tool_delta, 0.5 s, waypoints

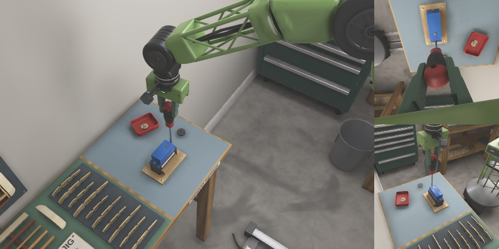R -60 796 667, -2 100 -1, -89 -1 45, 31. Base. Camera 1886, -1 79 62, 100 1 0

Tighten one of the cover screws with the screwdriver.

R500501505500500493471 B500500500
